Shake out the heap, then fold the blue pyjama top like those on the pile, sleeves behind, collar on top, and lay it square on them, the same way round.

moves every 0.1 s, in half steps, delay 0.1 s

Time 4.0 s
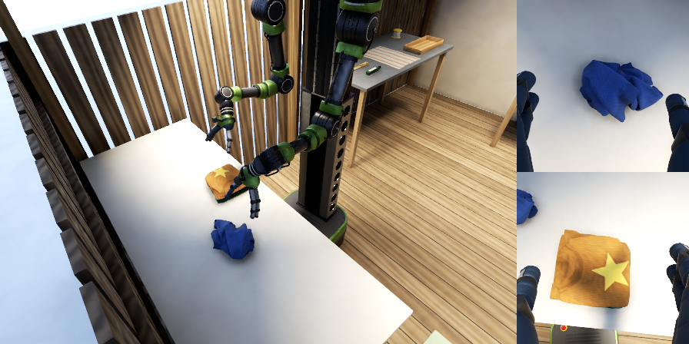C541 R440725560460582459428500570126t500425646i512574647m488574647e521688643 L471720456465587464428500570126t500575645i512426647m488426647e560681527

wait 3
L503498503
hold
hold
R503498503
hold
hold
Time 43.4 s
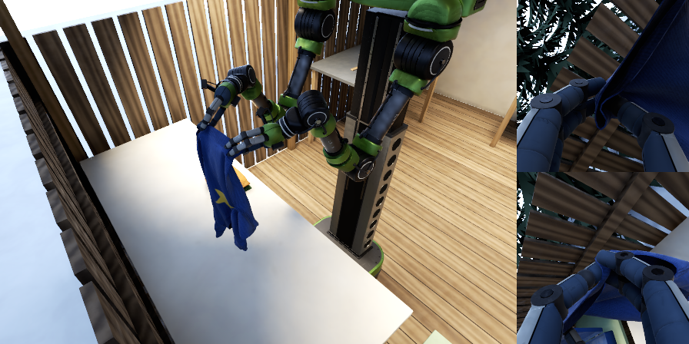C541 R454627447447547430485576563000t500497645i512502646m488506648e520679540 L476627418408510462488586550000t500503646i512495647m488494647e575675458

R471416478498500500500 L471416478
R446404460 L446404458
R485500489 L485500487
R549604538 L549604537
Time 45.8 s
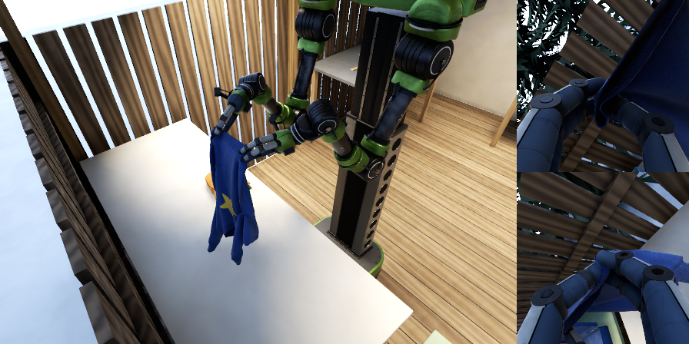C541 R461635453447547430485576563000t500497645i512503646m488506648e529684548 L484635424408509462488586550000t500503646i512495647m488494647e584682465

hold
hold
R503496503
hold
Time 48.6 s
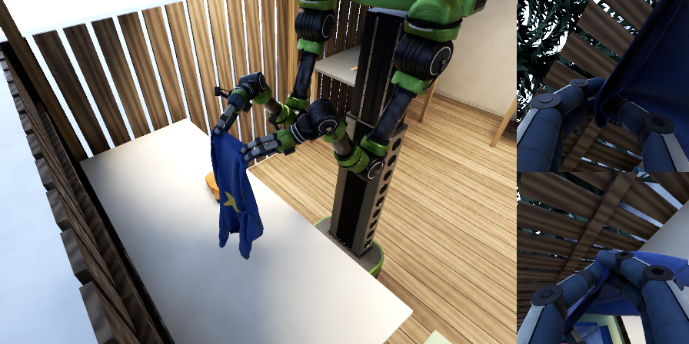C541 R462635453447547430485576563000t500497645i512503646m488506648e529684548 L484635424408509462488586550000t500503646i512495647m488494647e585682465

hold
hold
hold
hold
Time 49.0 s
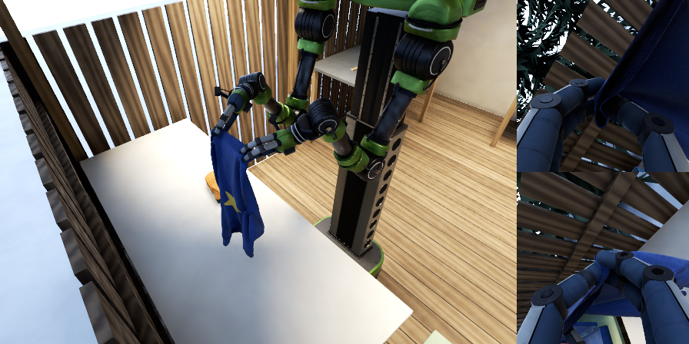C541 R462635453447547430485576563000t500497645i512503646m488506648e529684548 L484635424408509462488586550000t500503646i512495647m488494647e585682465

hold
hold
hold
hold
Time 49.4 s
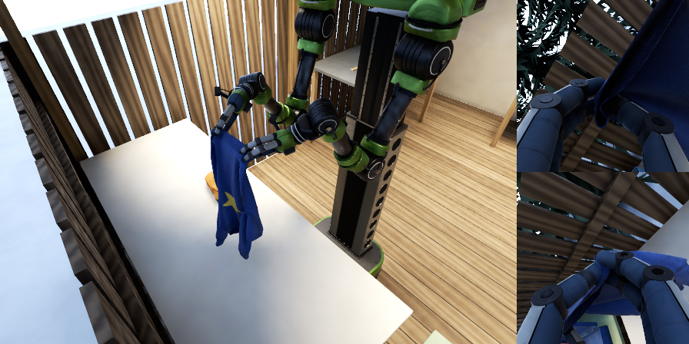C541 R462635453447547430485576563000t500497645i512503646m488506648e529684548 L484635424408509462488586550000t500503646i512495647m488494647e585682465

hold
hold
hold
hold
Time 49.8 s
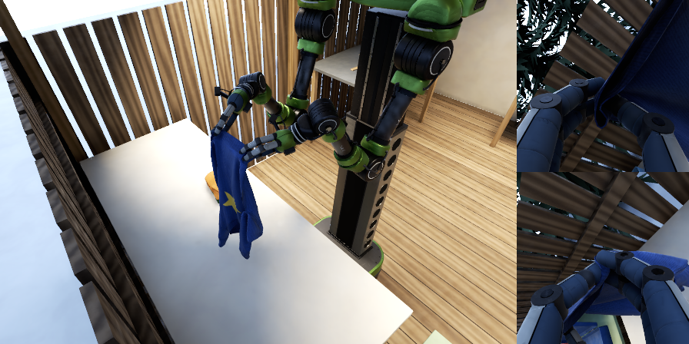C541 R462635453447547430485576563000t500497645i512503646m488506648e529684548 L484635424408509462488586550000t500503646i512495647m488494647e585682465

hold
hold
hold
hold
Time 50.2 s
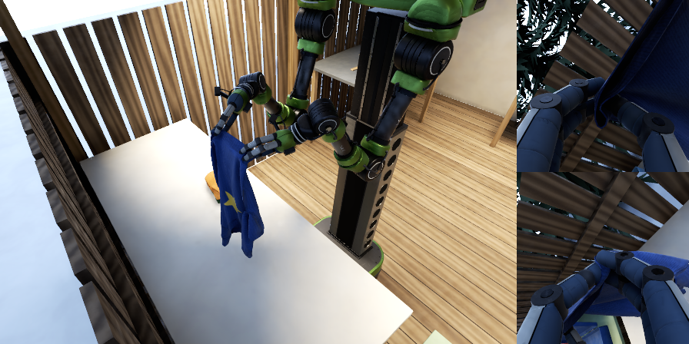C541 R462635453447547430485576563000t500497645i512503646m488506648e529684548 L484635424408509462488586550000t500503646i512495647m488494647e585682465

hold
hold
hold
hold
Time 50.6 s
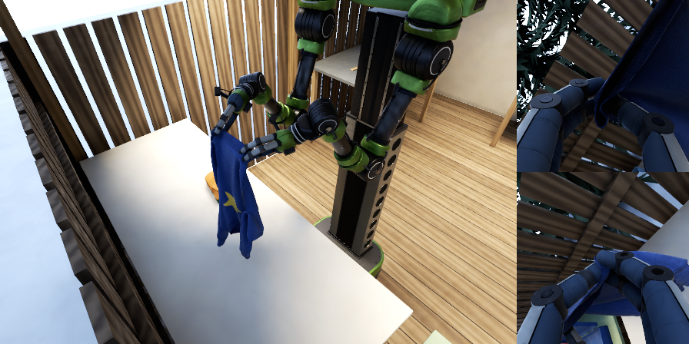C541 R462635453447547430485576563000t500497645i512503646m488506648e529684548 L484635424408509462488586550000t500503646i512495647m488494647e585682465

hold
hold
hold
hold
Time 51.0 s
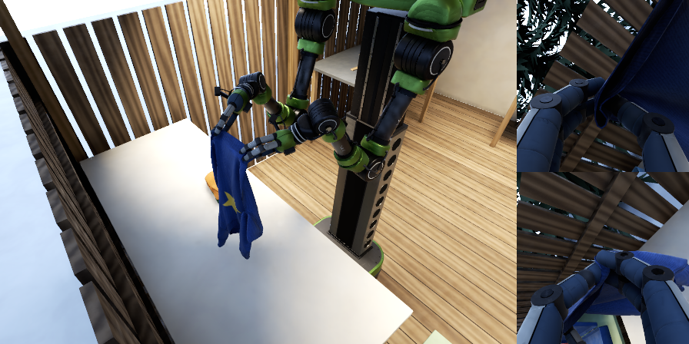C541 R462635453447547430485576563000t500497645i512503646m488506648e529684548 L484635424408509462488586550000t500503646i512495647m488494647e585682465

hold
hold
hold
hold
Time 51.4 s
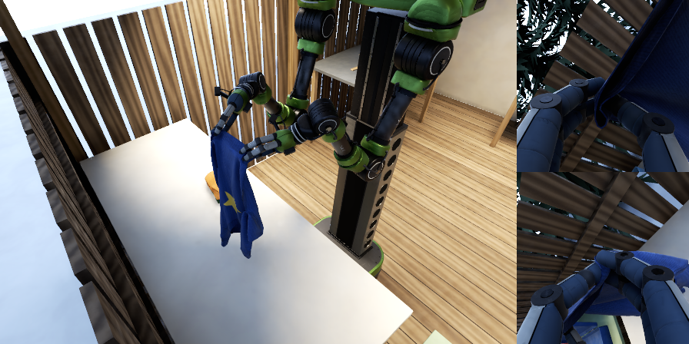C541 R462635453447547430485576563000t500497645i512503646m488506648e529684548 L484635424408509462488586550000t500503646i512495647m488494647e585682465

hold
hold
hold
hold
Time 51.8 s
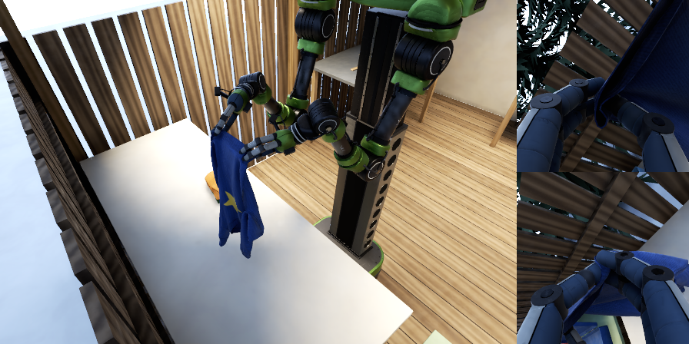C541 R462635453447547430485576563000t500497645i512503646m488506648e529684548 L484635424408509462488586550000t500503646i512495647m488494647e585682465

hold
hold
hold
hold
hold
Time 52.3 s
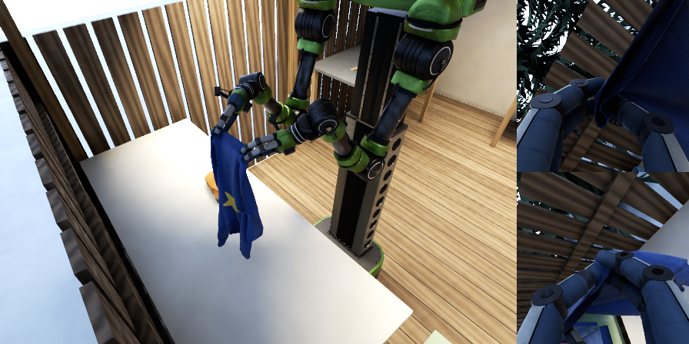C541 R462635453447547430485576563000t500497645i512503646m488506648e529684548 L484635424408509462488586550000t500503646i512495647m488494647e585682465

hold
hold
hold
hold
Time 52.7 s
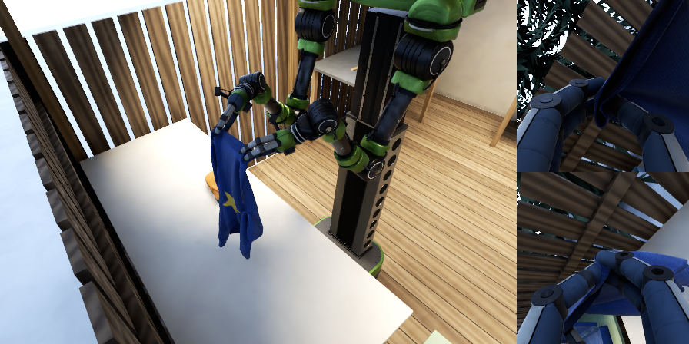C541 R462635453447547430485576563000t500497645i512503646m488506648e529684548 L484635424408509462488586550000t500503646i512495647m488494647e585682465

hold
hold
hold
hold
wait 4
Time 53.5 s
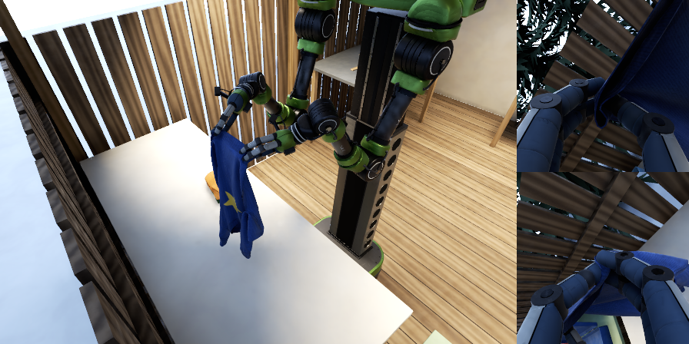C541 R462635453447547430485576563000t500497645i512503646m488506648e529684548 L484635424408509462488586550000t500503646i512495647m488494647e585682465

hold
hold
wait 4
B496501500
B487503500
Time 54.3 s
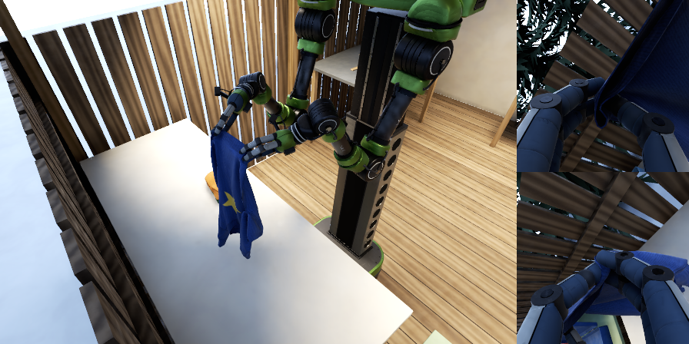C541 R462635453447547430485576563000t500497645i512503646m488506648e529684548 L484635424408509462488586550000t500503646i512495647m488494647e585682465

B474508500
B462512500
B452515500
B444517500
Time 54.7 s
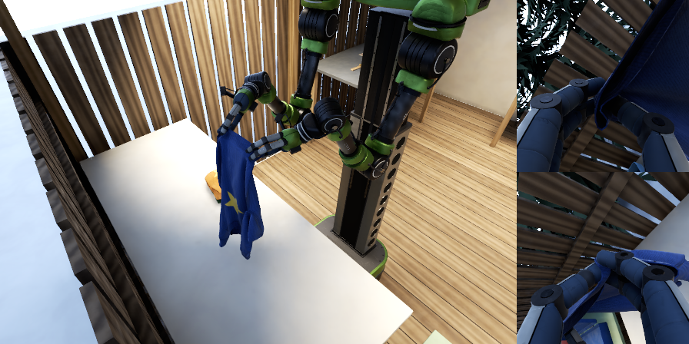C541 R468636456447548430485577563000t500497645i512503646m488506648e538684552 L491636427408510462489586550000t500503646i512495647m488494647e594682468

B438520500
B435521500
B435521500
B438520500
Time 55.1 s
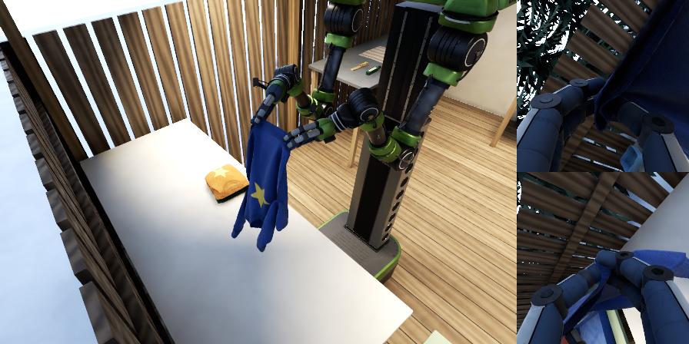C541 R495634466447547430485577563000t500497645i512503646m488506648e562684560 L518635437408509462488586549000t500503646i512495647m488494647e618682477

B442519500
B448516500
B457513500
B468510500
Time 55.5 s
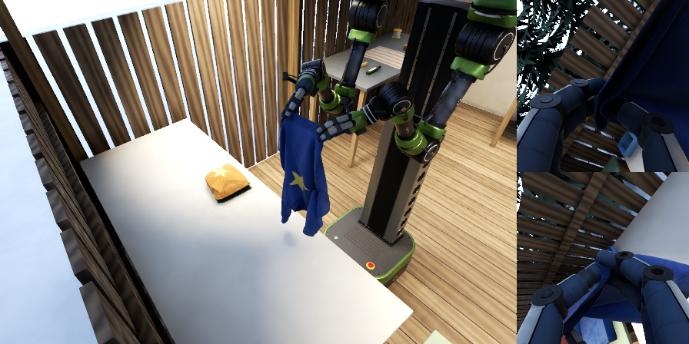C541 R519634474447547430485576563000t500497645i512503646m488506648e585684569 L542635445408509462488586550000t500503646i512495647m488494647e641682485

B480507500
hold
R491504498
hold
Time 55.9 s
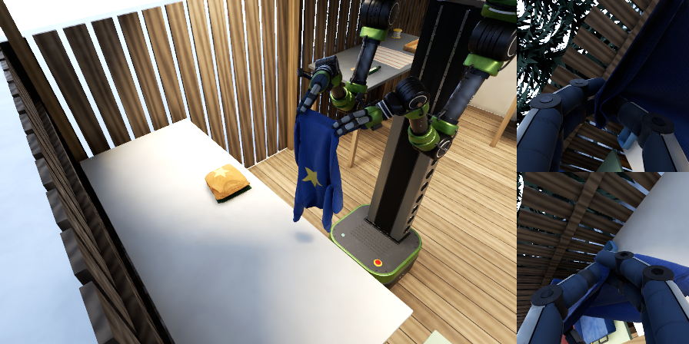C541 R529634478446547430485576563000t500497645i512503646m488506648e595684572 L552635448408509462488586549000t500503646i512495647m488494647e651682488

hold
hold
hold
hold
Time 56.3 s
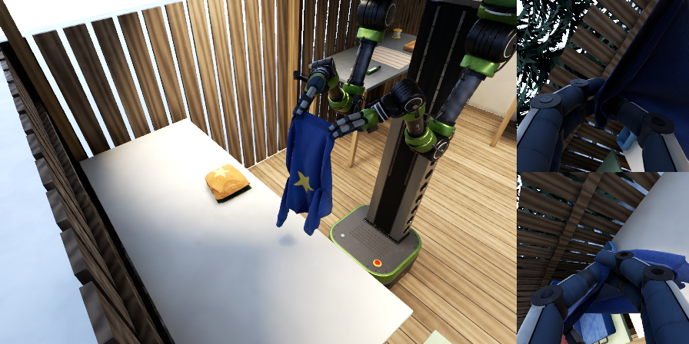C541 R526635477447547430485576563000t500497645i512503646m488506648e595684572 L549636447408509462488586550000t500503646i512495647m488494647e650682488

hold
hold
hold
hold
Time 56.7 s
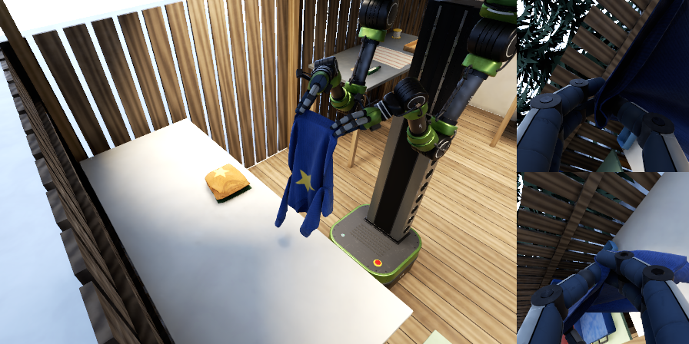C541 R528634477447547430485576563000t500497645i512503646m488506648e595684572 L551635448408509462488586550000t500503646i512495647m488494647e651682488

hold
hold
hold
hold
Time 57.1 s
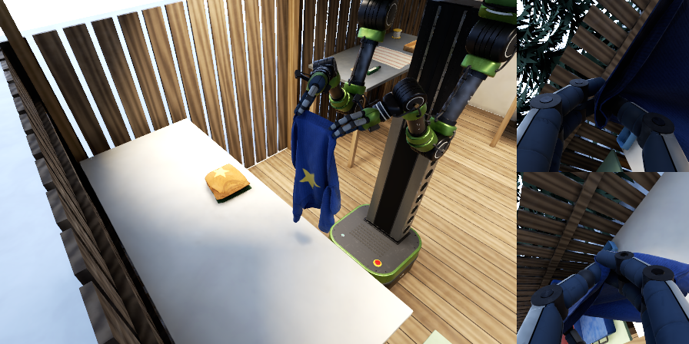C541 R527635477447547430485576563000t500497645i512503646m488506648e595684572 L550635448408509462488586550000t500503646i512495647m488494647e650682488

hold
hold
hold
hold
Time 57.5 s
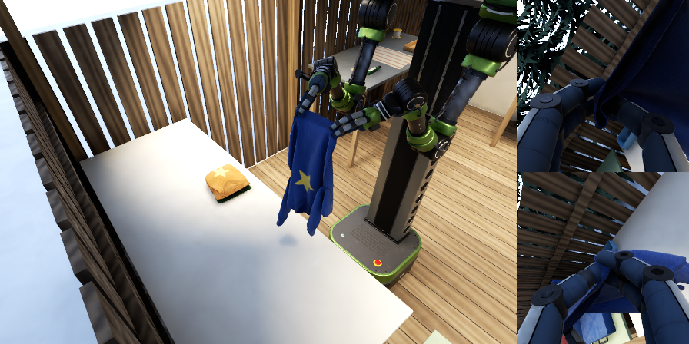C541 R527635477447547430485576563000t500497645i512503646m488506648e595684572 L550635448408509462488586550000t500503646i512495647m488494647e650682488

hold
hold
hold
hold
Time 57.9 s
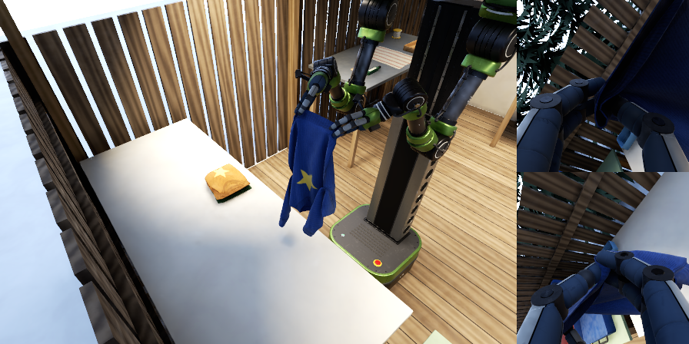C541 R527635477447547430485576563000t500497645i512503646m488506648e595684572 L550635448408509462488586550000t500503646i512495647m488494647e650682488

hold
hold
hold
hold
